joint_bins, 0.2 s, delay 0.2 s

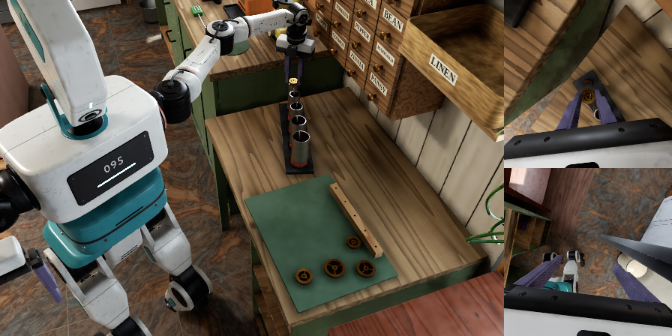R joints -2 123 34 117 -45 99 -125, 300 -310 397, -1 0 -100, -22 -97 0, 128. L joints 85 118 -94 43 -83 86 -144, -20 819 151, 0 0 -100, 93 36 0, 34. Torso joints 313. Base. Camera 852 -265 1128, -49 48 -72, 71 70 -2

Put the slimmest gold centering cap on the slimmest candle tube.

128 128 128 128 128 128 128 255 127 129 128 130 128 127 131 55 128 128 128 128
